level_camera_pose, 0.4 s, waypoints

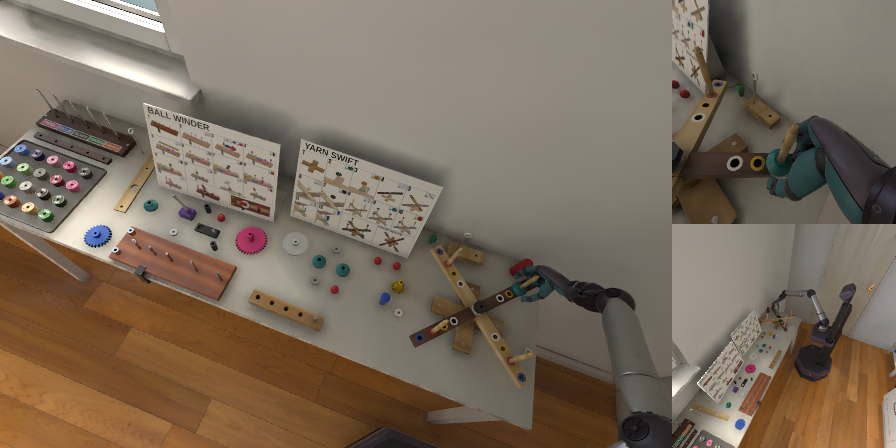R 651 957 374, -40 92 -3, -6 1 100, 35, tips 15 12 125, 15 81 126, 6 43 74, -10 40 66, -22 39 59. Base. Camera 1058, 9 86 50, 100 -10 0
R663739344460592497494501600035t500500500i500500500m500500500r500500500l500500500 B500500500

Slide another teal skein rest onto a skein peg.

R661707344460592497494501600036i500501500
